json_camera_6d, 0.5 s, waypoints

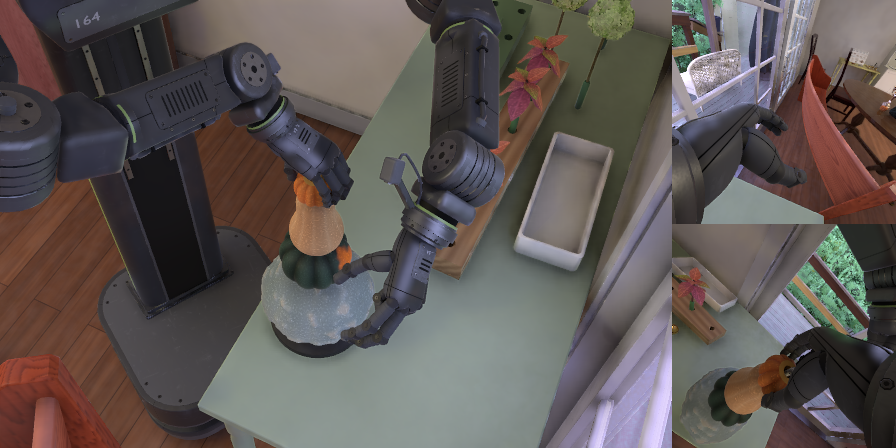R -26 -58 1026, 0 57 82, 93 29 -21, 56, tips 13 4 104, 18 72 105, 3 72 105, -11 67 102, -23 69 92. L 13 93 854, -77 42 48, -17 -86 48, 59, tips 13 -4 105, 19 -75 105, 6 -76 105, -9 -34 56, -18 -33 50. Base. Camera 1179, 0 -58 -82
{"right": {"position": [-0.026, -0.058, 1.026], "rotation": [0.359, -0.766, 0.533, 0.933, 0.295, -0.206], "gripper": 0.056, "thumb": [0.013, 0.004, 0.104], "index": [0.018, 0.072, 0.105], "middle": [0.003, 0.072, 0.105], "ring": [-0.011, 0.067, 0.102], "little": [-0.023, 0.069, 0.092]}, "left": {"position": [0.013, 0.093, 0.854], "rotation": [-0.614, -0.294, -0.733, -0.166, -0.859, 0.484], "gripper": 0.059, "thumb": [0.013, -0.004, 0.105], "index": [0.019, -0.075, 0.105], "middle": [0.006, -0.076, 0.105], "ring": [-0.009, -0.034, 0.056], "little": [-0.018, -0.033, 0.050]}, "base": [0.000, 0.000, 0.000]}

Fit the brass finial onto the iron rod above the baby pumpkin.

{"right": {"position": [-0.026, -0.069, 1.010], "rotation": [0.360, -0.766, 0.533, 0.933, 0.295, -0.206], "gripper": 0.081, "thumb": [0.013, -0.011, 0.103], "index": [0.018, 0.090, 0.104], "middle": [0.003, 0.090, 0.105], "ring": [-0.011, 0.087, 0.102], "little": [-0.023, 0.088, 0.085]}, "left": {"position": [0.102, 0.050, 0.932], "rotation": [-0.586, 0.095, -0.804, -0.478, -0.843, 0.249], "gripper": 0.055, "thumb": [0.013, -0.006, 0.105], "index": [0.019, -0.074, 0.105], "middle": [0.005, -0.073, 0.105], "ring": [-0.008, -0.034, 0.056], "little": [-0.018, -0.033, 0.050]}, "base": [0.000, 0.000, 0.000]}
